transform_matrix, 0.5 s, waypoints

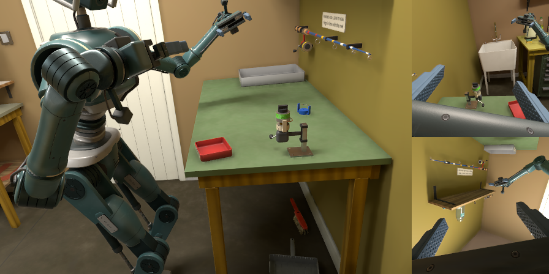R 339 -373 411, 43 90 -7, -86 39 -32, 110. L 506 272 409, 19 -98 -7, -91 -15 -39, 110. Base. Camera 483 -983 503, -10 91 -41, 99 7 -10
right matrix: 0.261 -0.862 0.433 0.339 -0.201 0.391 0.898 -0.373 -0.944 -0.322 -0.071 0.411; gripper: 0.110
left matrix: -0.372 -0.909 0.189 0.506 -0.137 -0.148 -0.980 0.272 0.918 -0.391 -0.069 0.409; gripper: 0.110
base: 0.000 0.000 0.000

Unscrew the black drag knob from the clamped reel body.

right matrix: 0.261 -0.863 0.433 0.339 -0.201 0.390 0.898 -0.373 -0.944 -0.322 -0.071 0.411
left matrix: -0.372 -0.909 0.189 0.506 -0.137 -0.147 -0.980 0.272 0.918 -0.391 -0.069 0.409
base: 0.017 0.010 -0.017
